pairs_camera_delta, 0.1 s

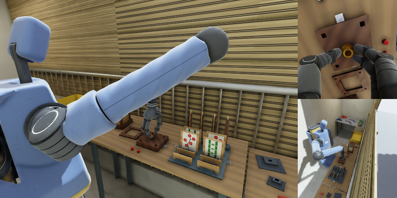R 24 214 1057, 3 95 31, -78 21 -58, 30, tips 0 -27 176, 15 26 178, -15 26 178. Base. Camera 595, -4 -95 -31

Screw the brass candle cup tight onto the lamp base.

position x=-1 y=+0 z=+1 rotation rx=-0.8 ry=-22.8 rz=-7.5 grip=+1 thumb thumb_x=+0 thumb_y=+0 thumb_z=+0 index index_x=+0 index_y=+0 index_z=+0 middle middle_x=+0 middle_y=+0 middle_z=+0 | base forward=+0 left=+0 turn_left=+0.0
